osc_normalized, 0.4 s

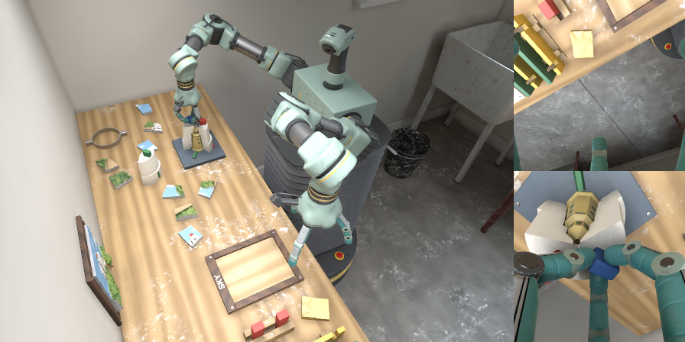R 487 -211 144, 0 -2 -100, 36 -93 2, 12, tips 0 -13 143, 13 6 143, -13 7 143. L 392 499 304, 0 0 -100, 0 -100 0, 142, tips 0 82 147, 71 -41 147, -71 -41 147. Base. Camera 704 852 994, -29 -62 -73, -91 40 2

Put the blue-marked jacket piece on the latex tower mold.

[0.002, 0.000, 0.076, 0.000, 0.000, 0.000, 0.70, 0.000, -0.171, 0.089, 0.230, 0.110, 0.163, -0.231, 0.116, 0.170, 0.000, 0.000, 0.000, 0.000, 0.000, 0.000, -1.00, 0.000, 0.000, 0.000, 0.000, 0.000, 0.000, 0.000, 0.000, 0.000, 0.000, 0.000, 0.000]
